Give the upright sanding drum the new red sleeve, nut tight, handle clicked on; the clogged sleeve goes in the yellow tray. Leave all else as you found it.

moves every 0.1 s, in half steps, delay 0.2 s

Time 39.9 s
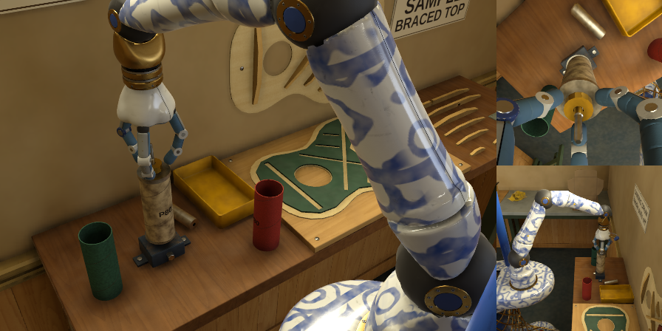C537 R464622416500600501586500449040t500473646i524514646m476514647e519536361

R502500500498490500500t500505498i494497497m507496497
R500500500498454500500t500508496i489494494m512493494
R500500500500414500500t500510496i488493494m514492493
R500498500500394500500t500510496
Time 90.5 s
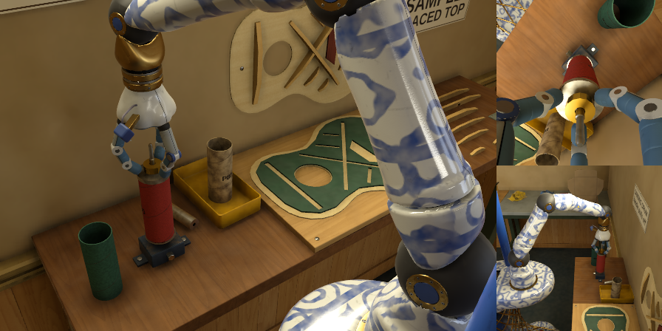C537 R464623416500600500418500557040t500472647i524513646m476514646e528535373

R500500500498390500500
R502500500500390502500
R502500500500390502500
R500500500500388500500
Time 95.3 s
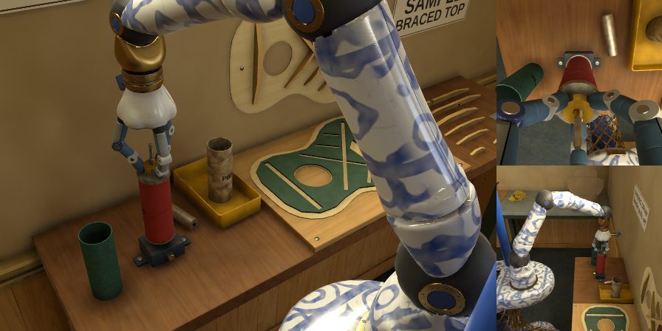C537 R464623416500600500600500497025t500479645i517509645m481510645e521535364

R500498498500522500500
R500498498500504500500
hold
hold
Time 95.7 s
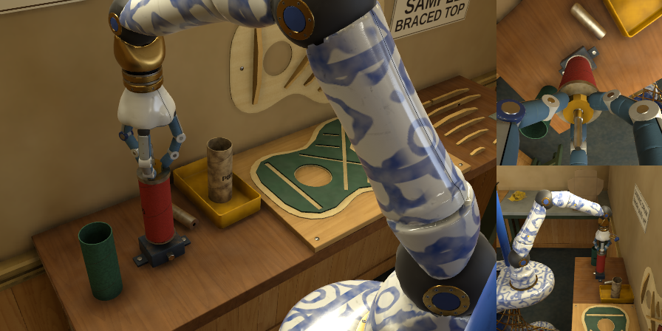C537 R464623416500600500586500449025t500479645i517510645m481510645e520536362

R500496500500494500500t500508497i489496495m510493495
R500496500500486500500t500503499i496499499m504498499
R500496498500452500500t500499500i501500500m499500500
R500498498500414500500t500499500m499501500
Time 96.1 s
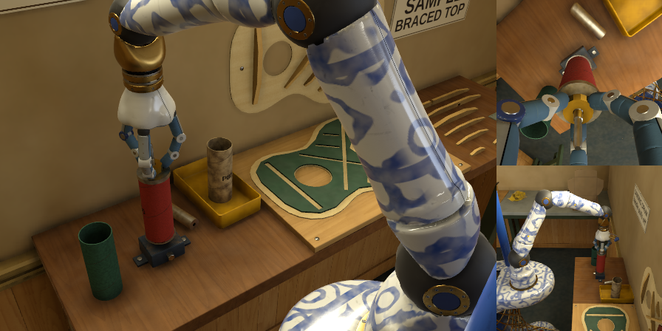C537 R464623416500600500587500450025t500479645i517510645m481510645e520536362

R500498498498394500500t500498499i502500499
R502500500498390500500t500498500i502501500m498502500
R500500500500388500500t500498500i502501500
R500500500500390502500t500499500
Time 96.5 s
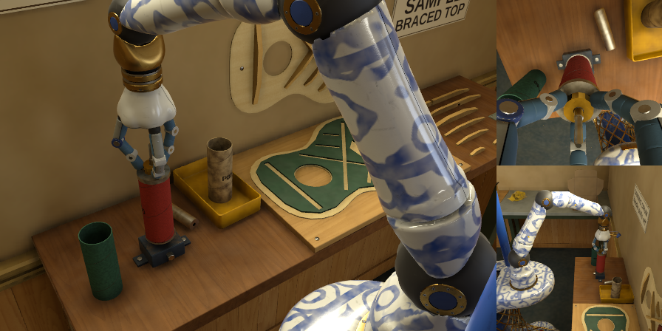C537 R464623416500600500600500502030t500477646i519511646m479510646e521535364

R500498500500390502500
R502498500500390500500t500499500i502501500m499501500
R500500500500390500500t500498501i503501501
R500500500498390500500t500498501i503501501m499502501
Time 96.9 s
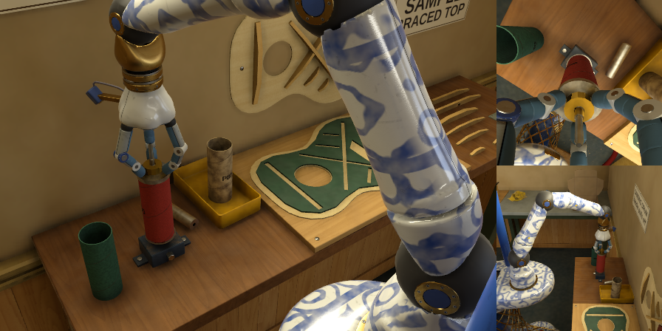C537 R464623416500600500565500576033t500475646i520512646m478512646e524535367

R500500502498390500500t500498501
R500500500500388500500i501501500m499501500
R500500500500388500500i501501500
R500500500500388500500m499500500
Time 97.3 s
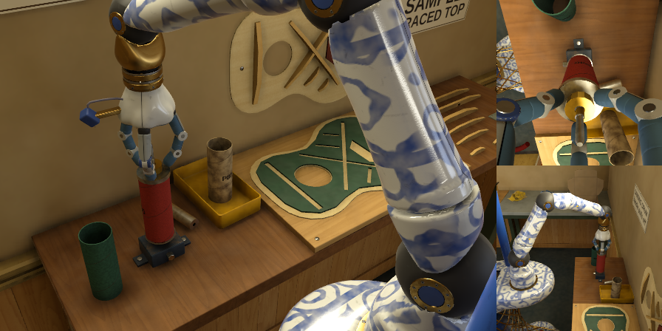C537 R464623416500600500488500599038t500473646i523513647m477514647e526535370

R500500500498390500500
R500500500498388500500
R500500500500390502500
R500498500500390502500
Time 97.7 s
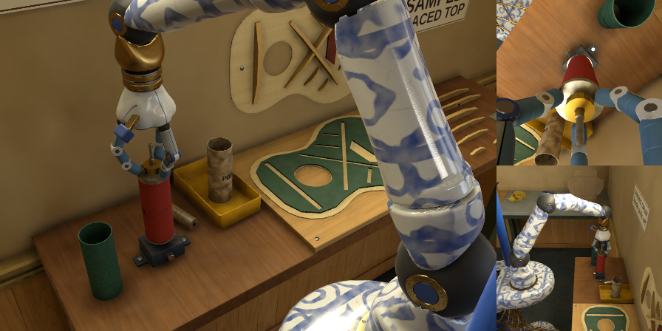C537 R464623416500600500418500557039t500473647i524514647m476514646e528535373

R500498498500390500500
R500500500500388500500
R500500500500388500500
R502500500500390500500
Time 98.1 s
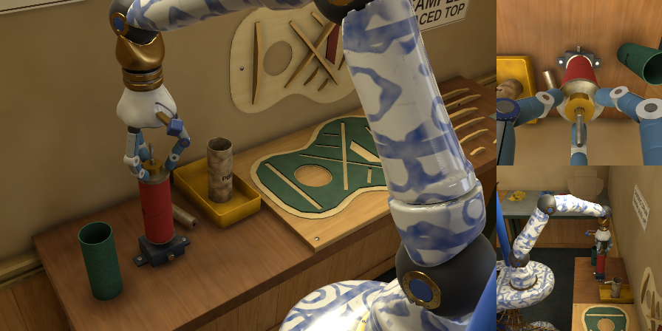C537 R464622416500600500402500478040t500473647i524514647m476514647e530535376

R502500500500390500500
R500500500500390500500
R500500500500390500500
R500500500500390500500
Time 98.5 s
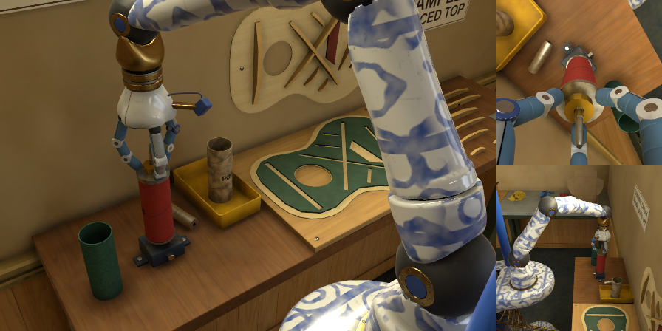C537 R464623416500600500452500412040t500473647i524514647m476514647e533536380

R500500500498390500500
R500500500498398500500
R500498500500436502500
R500498498500476502500
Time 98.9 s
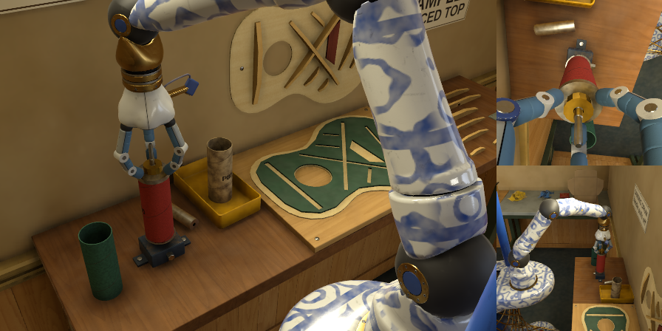C537 R464623416501600500533500405040t500473647i524514647m476514647e535537384

hold
hold
R500500500500502500500t500503500i498499500m503499500
R502500500500504500500t500509500i493496500m507496500
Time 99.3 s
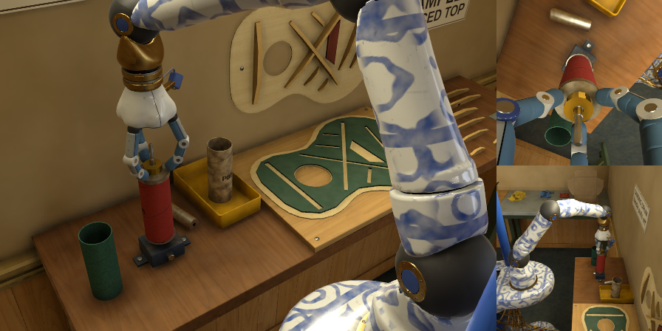C537 R464622416500600500559500419040t500473647i524514647m476514647e536538385

R500500500500504500500t500505500i497498500m504498500
R500500500500510500500t500504498i494496497m506497497
R500500500500546500500t500508496i490494495m510494495
R502500500500586498500t500513493i484491491m515491491
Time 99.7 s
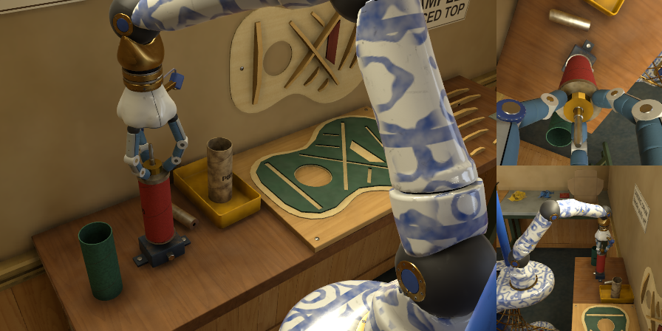C537 R464622416500600500557500418030t500477647i520512647m480511647e536538385

R502500500500604498500t500512494i485493493m513491493
R500498500500610500500m513491493
R500498500500610500500
R500498500500610498500i486495493
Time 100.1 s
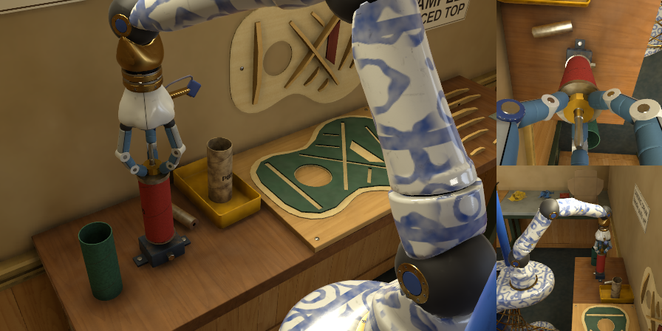C537 R464623416500600500507500400025t500479645i518509645m483511645e534537383

R500498500500610498500
R502498500502612498500
R502498500502612500500
R502498500500612500500
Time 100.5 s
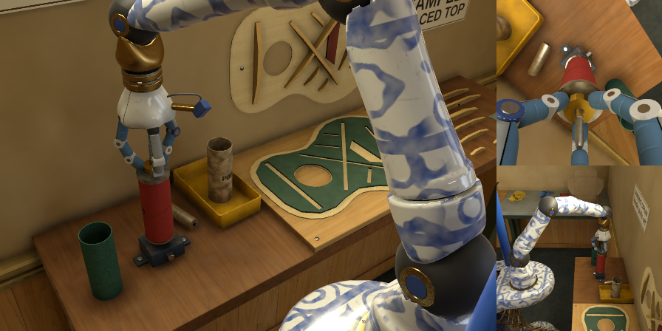C537 R464623416500600499431500428025t500479645i518509645m483511645e532536379

R502498500500610500500t500510496m512489493
R500498500500610498500
R502498500500612498500
R502498500500610500500
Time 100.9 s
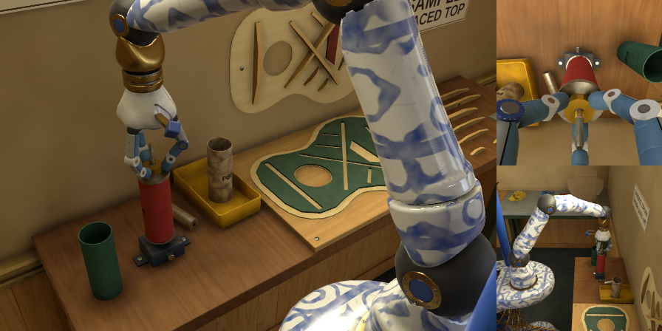C537 R464623416500600500400500503025t500479645i518509645m483511645e530535375

R502498500500612500500
R502498500500612500500
R502498500500610500500
R504498500500612498500i485496494
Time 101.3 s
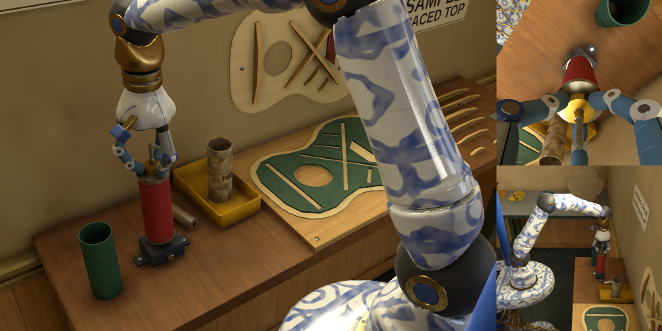C537 R464623416500600500436500576025t500479645i518509645m482511645e527535372

R502498500500612498500
R502498500502612500500
R504498500502612500500
R504498500500610500500
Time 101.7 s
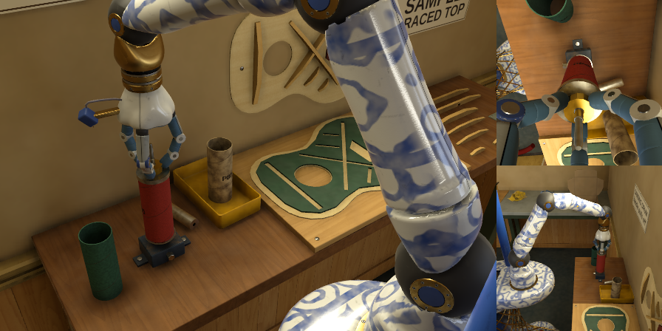C537 R464623416500600500513500599025t500479645i518509645m482511645e525535369

R502498500500612500500
R502498498500610500500
R502498498500612500500
R502498498500612498500
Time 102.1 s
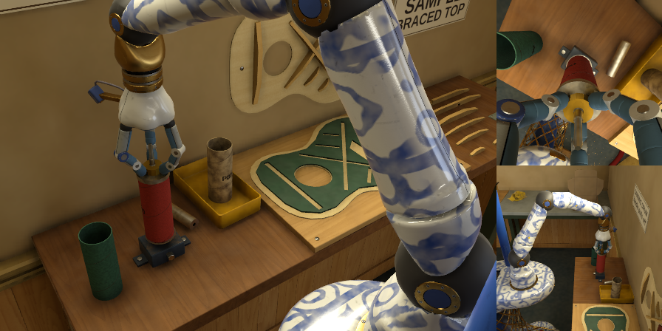C537 R464623416500600500583500556025t500479646i517509645m482510645e523535366

R502498498500610498500
R502498500500604500500
R502498498500566500500
R500498498
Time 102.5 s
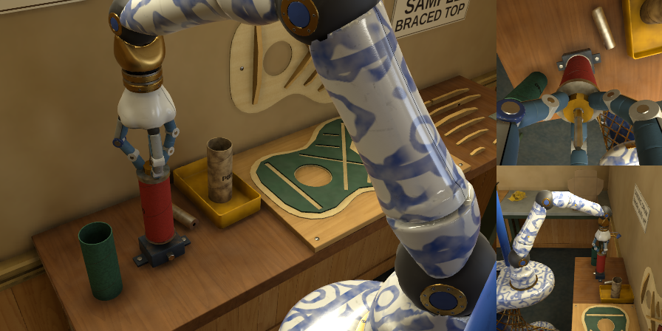C537 R464623416500600500597500477025t500479646i517509645m482510645e520536363

hold
R500498500500500500500
Rt500507497i491498496m508493496
R500498498500498500500t500502499i497499499m503498499
R500496498500492500500t500499500i501500500m499500500
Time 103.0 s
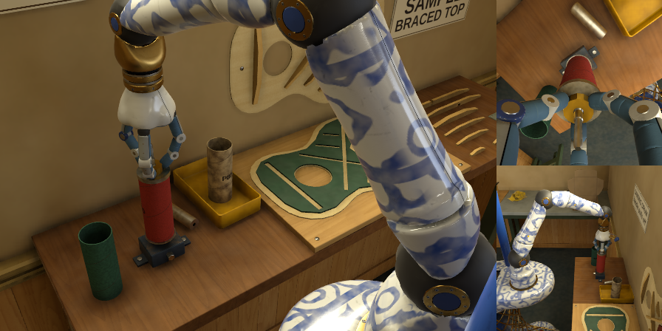C537 R464623416500600500586500449025t500479646i517510645m481510645e519536362

R500496500500480500500t500499500i501500500m499501500
R500498500500466500500t500499500i501501500m499501500
R502500500500434500500t500498500i501501500m498501500
R502500500500404500500t500497500i502501500m498501500
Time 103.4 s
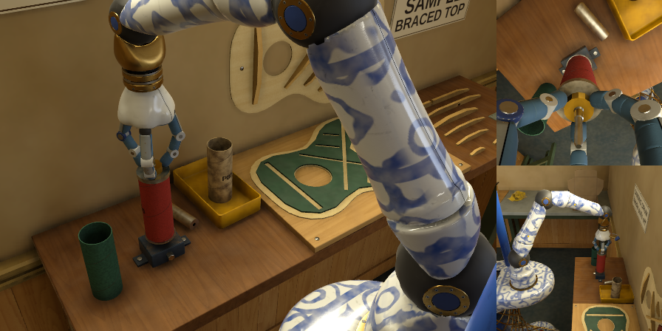C537 R464623416500600500591500459029t500477646i519510646m480511646e520536362

R500500500500392500500t500498500
R500500500500390500500i503502500m499501500
R500500500500390500500t500499500m499501500
R500500500500390500500i503502500m499502500
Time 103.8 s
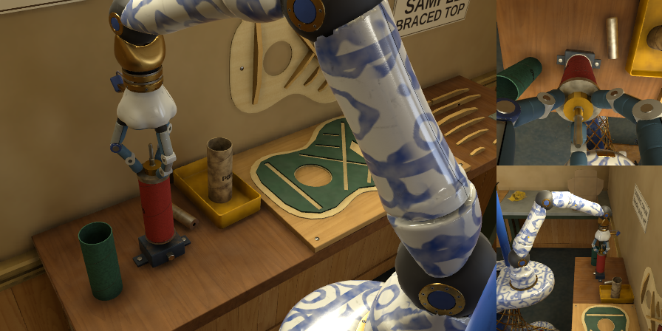C537 R464623416500600500596500529034t500474646i520512646m478512646e522535364

R500498500498388500500t500498501i502501501m499502501
R500498500498390500500m499501501
R500500500500390500500
R500500500500390502500m499500500
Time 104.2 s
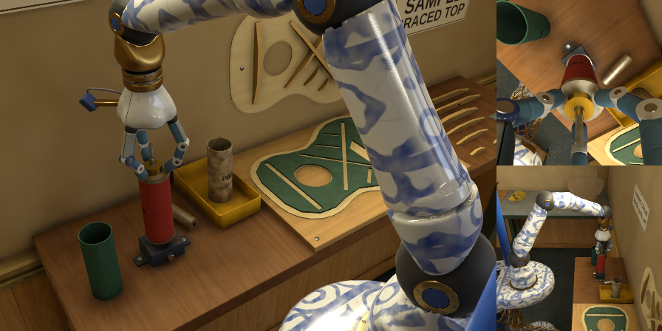C537 R464623416500600500543500590038t500473646i523513646m477514646e524535368

R500500498498390500500
R502500500498388500500
R500500500500390500500
R500500500500388500500i501500500
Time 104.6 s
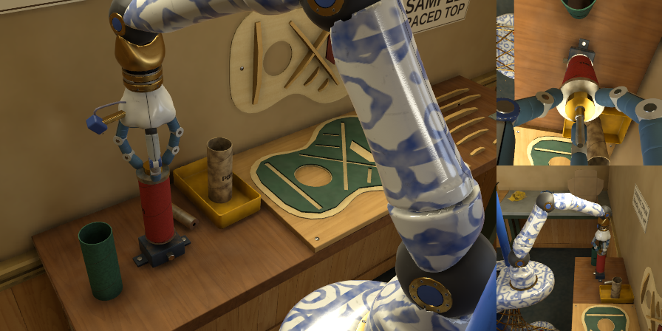C537 R464623416500600500463500593040t500472647i524514647m476514647e526535370

R500500500498390500500
R500500500498390500500
R500500500500388502500
R500500500500396502500
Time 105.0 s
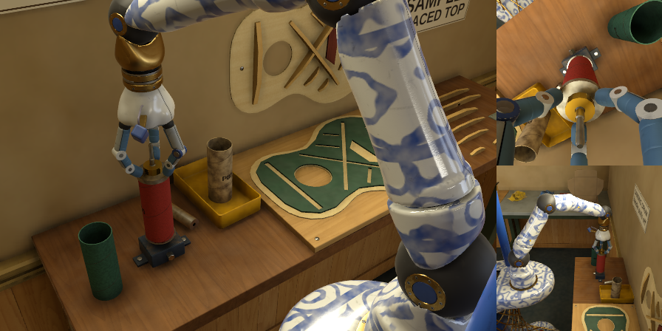C537 R464623416500600500406500534040t500472647i524514647m476514646e528535374

R500500500500436500500
R500500500
hold
R500500500500500500500
